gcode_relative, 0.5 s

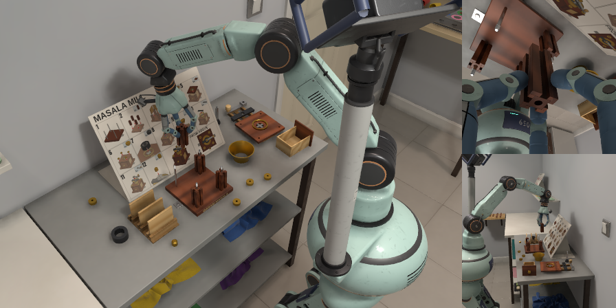R 492 214 218, -15 -17 -97, 13 -98 15, 27, tips 0 -20 146, 19 11 146, -20 11 146. Base. Camera -310 814 1049, 51 -52 -68, -70 -71 2

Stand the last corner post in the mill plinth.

G91 G1 X-18.3 Y46.4 Z-6.2 A-0.5 B0.5 C-6.6 S12.2
